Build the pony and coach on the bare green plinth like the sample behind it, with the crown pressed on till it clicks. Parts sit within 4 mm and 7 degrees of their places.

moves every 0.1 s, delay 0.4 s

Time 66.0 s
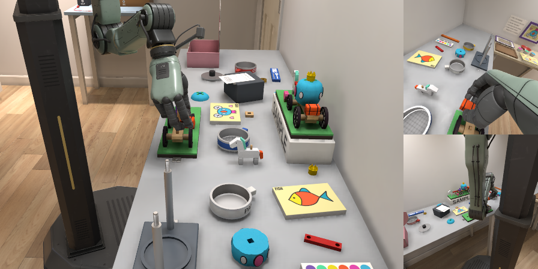C530 R490609468528594517490521403021t519535648i531575650m508575650r487550569e427579552

Rt501505499r500500502
Ri499498500m500497499
hold
hold
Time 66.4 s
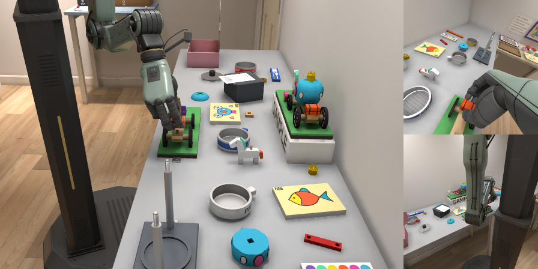C530 R484615476526594520496522402021t519535649i531575650m508574650r487550569e420578563

R500500500499498500500
R500501500498496500500
R499502499497495500500
R499502499497496500500
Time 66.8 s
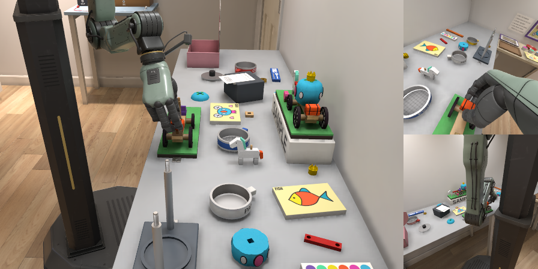C530 R484615476526594520496522402021t520535649i530576650m508574650r487550571e420578563

R499504500498497500500
R500506500
R500507500
R500507501
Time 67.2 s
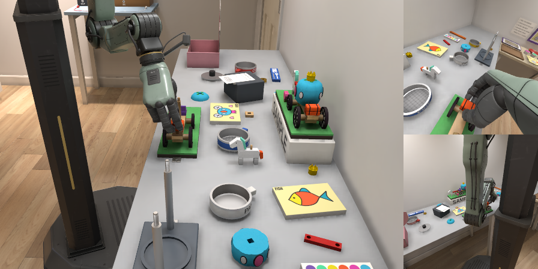C530 R484616475525595518501518402021t520535649i530576650m508574650r486550571e419577564

R500505501t499505499
hold
hold
R500500501498500500500r500499501
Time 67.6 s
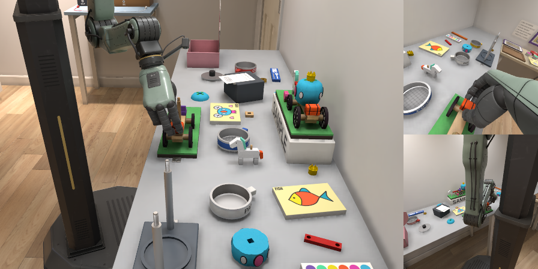C530 R484618475525595517503517402021t520535649i530576650m508574650r486550571e418577565

R500501501497500500500
R500501501497500500500
R500502502498500500500
hold
